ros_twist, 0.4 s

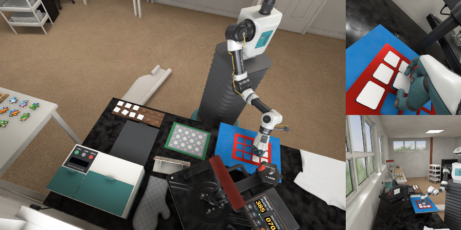R 580 -255 119, 0 0 -100, 76 -65 0, 22, tips 17 21 107, 17 71 108, 6 45 64, -10 43 58, -22 41 52. Base. Camera 754 -942 1124, -50 26 -83, 40 91 4

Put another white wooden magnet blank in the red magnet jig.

twist: {linear: {x: -0.004, y: -0.002, z: -0.030}, angular: {x: 0.18, y: -0.09, z: 0.00}}
gripper: {position: 0.007}
thumb: {thumb_x: 0.000, thumb_y: 0.000, thumb_z: 0.000}
index: {index_x: 0.000, index_y: 0.000, index_z: 0.000}
middle: {middle_x: 0.000, middle_y: 0.000, middle_z: 0.000}
ring: {ring_x: 0.000, ring_y: 0.000, ring_z: 0.000}
little: {little_x: 0.000, little_y: 0.000, little_z: 0.000}
cmd_vel: {linear: {x: 0.000, y: 0.000}, angular: {z: 0.000}}
